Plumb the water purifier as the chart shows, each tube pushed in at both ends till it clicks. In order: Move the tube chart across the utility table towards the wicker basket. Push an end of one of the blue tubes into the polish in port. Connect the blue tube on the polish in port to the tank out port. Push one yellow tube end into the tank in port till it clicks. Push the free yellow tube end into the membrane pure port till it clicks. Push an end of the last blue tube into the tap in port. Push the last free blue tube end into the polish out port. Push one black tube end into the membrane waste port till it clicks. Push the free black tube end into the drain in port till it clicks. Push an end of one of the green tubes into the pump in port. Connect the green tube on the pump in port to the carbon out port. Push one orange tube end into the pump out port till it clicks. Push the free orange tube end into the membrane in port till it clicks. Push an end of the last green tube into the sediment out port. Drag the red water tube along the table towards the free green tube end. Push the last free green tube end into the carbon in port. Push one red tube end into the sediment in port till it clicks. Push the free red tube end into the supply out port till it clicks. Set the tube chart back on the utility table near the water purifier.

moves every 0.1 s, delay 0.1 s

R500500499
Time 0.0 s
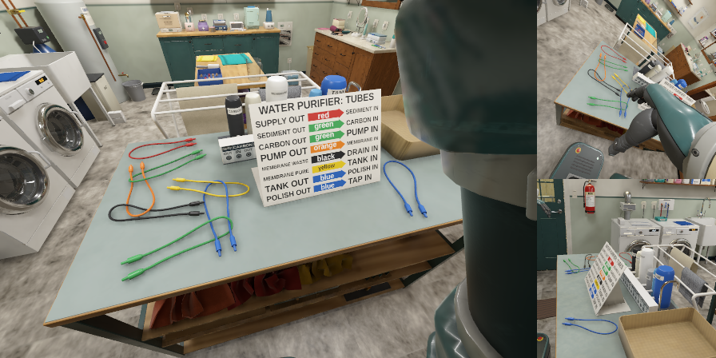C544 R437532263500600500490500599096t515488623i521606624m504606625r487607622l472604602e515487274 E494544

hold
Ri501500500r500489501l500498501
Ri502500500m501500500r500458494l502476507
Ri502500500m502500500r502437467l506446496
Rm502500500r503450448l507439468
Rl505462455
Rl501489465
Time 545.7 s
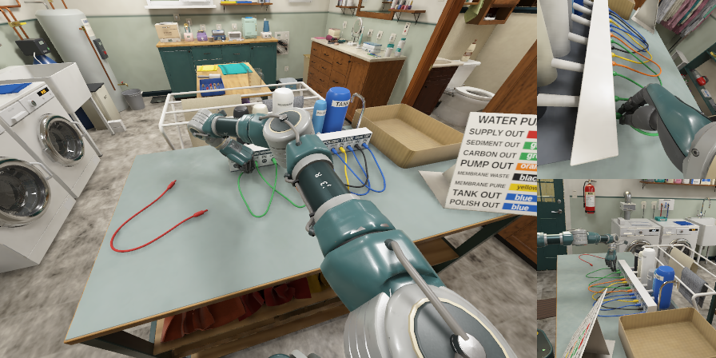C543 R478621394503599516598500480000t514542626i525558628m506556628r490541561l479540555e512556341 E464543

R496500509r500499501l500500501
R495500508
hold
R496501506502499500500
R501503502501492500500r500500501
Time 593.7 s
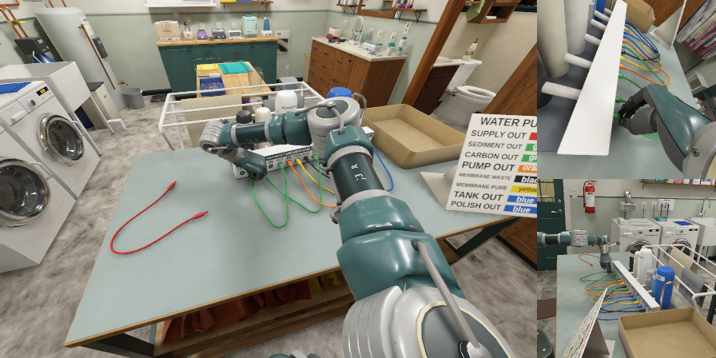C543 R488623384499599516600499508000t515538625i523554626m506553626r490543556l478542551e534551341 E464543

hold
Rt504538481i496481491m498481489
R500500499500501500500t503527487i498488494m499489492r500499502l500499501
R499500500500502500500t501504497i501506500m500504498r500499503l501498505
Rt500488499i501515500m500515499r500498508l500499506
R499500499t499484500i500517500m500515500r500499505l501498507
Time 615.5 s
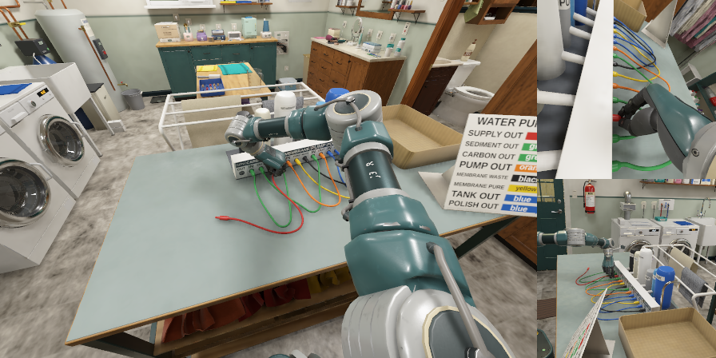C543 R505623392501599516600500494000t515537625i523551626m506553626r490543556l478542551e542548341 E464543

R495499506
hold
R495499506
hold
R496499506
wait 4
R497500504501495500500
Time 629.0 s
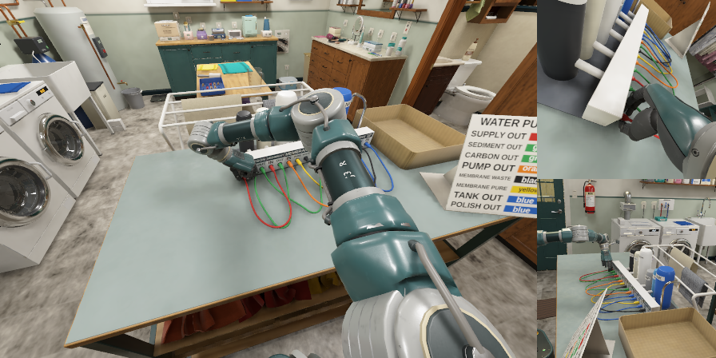C543 R478624382496599511598502519017t513532623i523564625m506564625r490543556l478542551e526548340 E464543

R502501490504511499500t502498501i501500500r500498506l500499503
Rr500499504l501499505
Ri501501500r500497504
Rt500502500i500499500m500498500r500499505l501499505
Rt500505500i500496500m500495500
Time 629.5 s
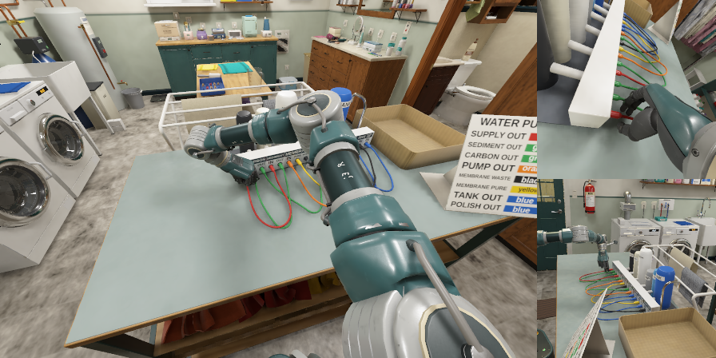C543 R479624379499599516600500506020t515530624i524564625m506564625r490540562l479539557e526548340 E464543

Rt500505500l500500502
Rt500505500i500496500m500495500
Rt500504500i500496500m500495500r500500501
Rt500504500i500496500m500495500
Rt500504500i500496500m500494500
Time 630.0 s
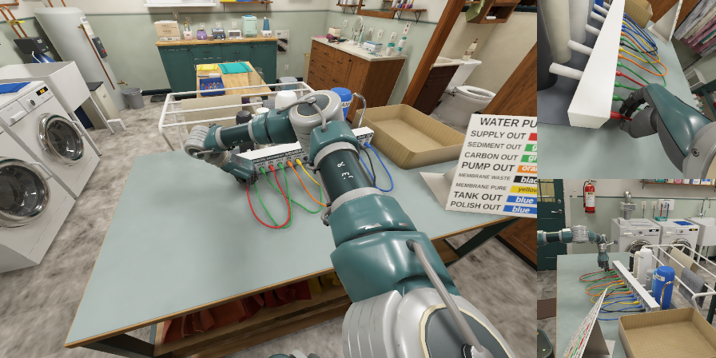C543 R479624379499599516600500506006t515536625i524558625m506558626r490540566l478539560e526549340 E464543

Rt500505500i500496500m500493499
Rt500506500i500496500m500493499
Rt500508499i500499500m500497498
Rt501517494i498493497m499490495r500500499l501500499
Rt502529487i497487494m498483491r500500497l501500497
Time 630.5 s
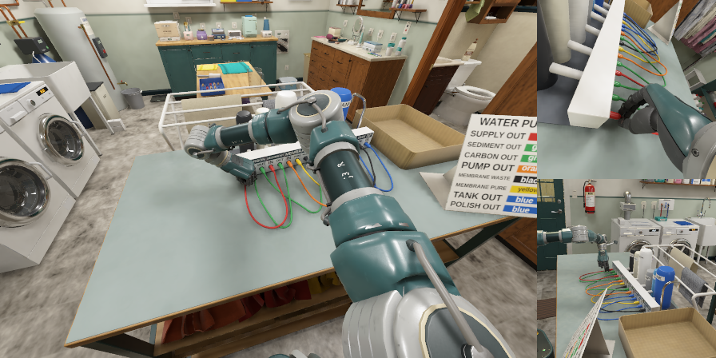C543 R479624379499599516600500506004t516538626i524556626m507557627r490540566l478539560e526549340 E464543

Rt504538480i496481492m497477488
Rr500500497l501500497
Rr500500497l501500497
R499499501t504539480i492485493r500500497
R499499502r500500497l500500498
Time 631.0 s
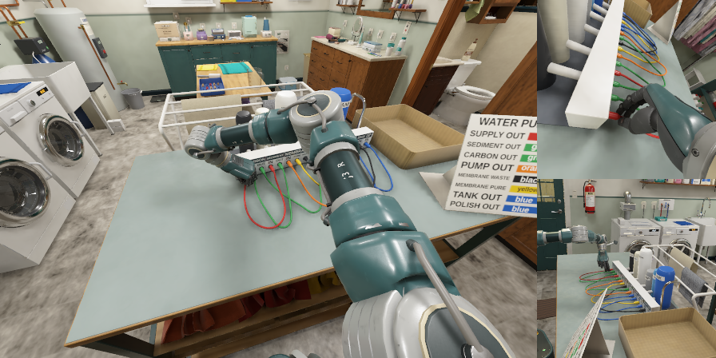C543 R479624379499599515600500506001t516538625i528552625m508555627r490540561l479539555e525549341 E464543

Rr500500497l500500498
R500499501i492484493l500500498
Rr500501498l500501498
Ri495482492m497479488
Ri500480491l500501499
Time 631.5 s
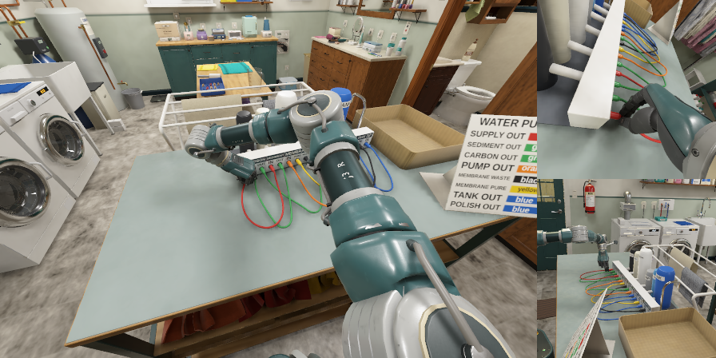C543 R479624379499599516600500506001t515539625i518556626m506553627r490540558l479540552e526549340 E464543

Rr499501499l500501499
hold
Ri493483492r500501499l500501499
Ri491485493r500502499
R499500500i494482492
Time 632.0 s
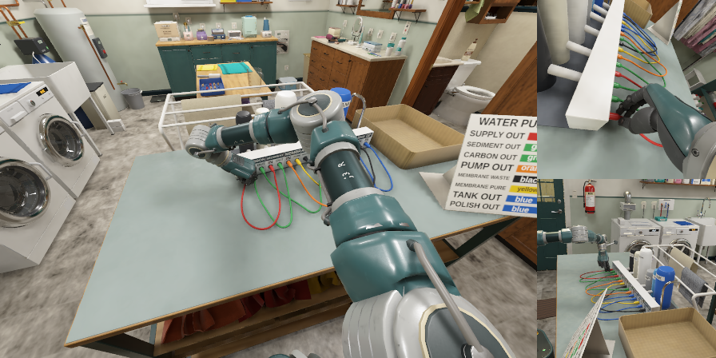C543 R479624379499599516600500506001t515539625i520555626m506554627r490542556l478542551e526549340 E464543

Ri499480491
hold
hold
hold
R498499503501503500500
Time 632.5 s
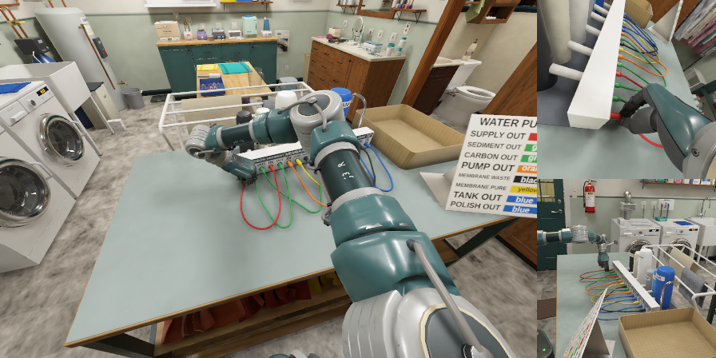C543 R480624379499599516600500506001t515538625i520555626m507554627r490543556l478542551e526549341 E464543

R497498506501506500500
R496498507501508501500
R496498509502507501500
R496499509502505501500
R496498509502504501500
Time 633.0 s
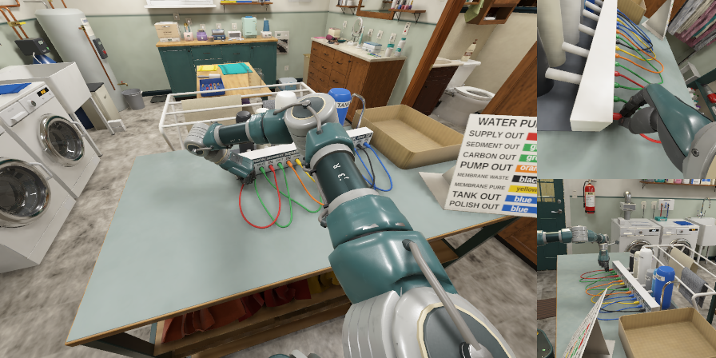C543 R479624381501599516600500497001t515539625i520555626m507554627r490543556l478542551e522550341 E464543

R496498509
hold
hold
R496498508
R496497508
R497497508
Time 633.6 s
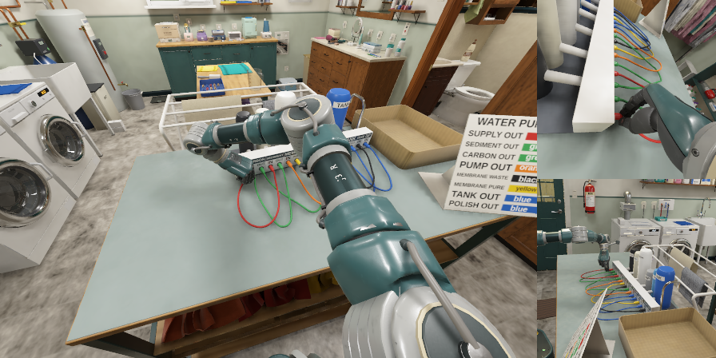C543 R478624382501599515600500494001t515539625i520556626m507554627r490543556l478542551e521550341 E464543

hold
R498499509
hold
hold
hold
